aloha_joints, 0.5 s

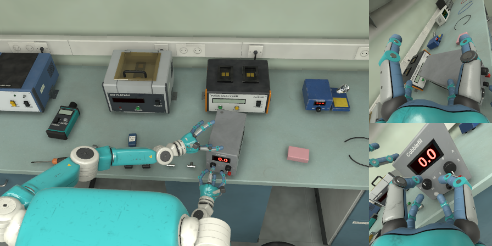R joints -11 6 -17 92 -107 -26 -73, 468 -281 74, 98 -18 1, -1 -9 -100, 46, tips 0 -30 123, 30 0 123, 0 30 123, -30 0 123. L joints 74 -6 -88 47 -58 -20 -130, 539 -265 235, 55 -83 -9, -83 -55 0, 126, tips 0 73 123, 73 0 123, 0 -73 123, -69 0 125. Torso joints 620. Camera -372 -287 1396, 64 9 -76, 8 -100 -5
[1.291, -0.113, -1.529, 0.822, -1.014, -0.343, -2.269, 1.00, 0.000, 0.073, 0.123, 0.073, 0.000, 0.123, 0.000, -0.073, 0.123, -0.069, 0.000, 0.125, -0.187, 0.111, -0.292, 1.614, -1.868, -0.456, -1.267, 0.36, 0.000, -0.030, 0.123, 0.030, 0.000, 0.123, 0.000, 0.030, 0.123, -0.030, 0.000, 0.123, 0.620]

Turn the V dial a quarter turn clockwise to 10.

[1.284, -0.116, -1.536, 0.812, -1.017, -0.326, -2.262, 1.00, 0.000, 0.073, 0.123, 0.073, 0.000, 0.123, 0.000, -0.073, 0.123, -0.107, 0.000, 0.097, -0.158, 0.050, -0.247, 1.575, -1.941, -0.416, -1.631, 0.37, 0.000, -0.030, 0.123, 0.031, 0.000, 0.123, 0.000, 0.031, 0.123, -0.031, 0.000, 0.123, 0.620]
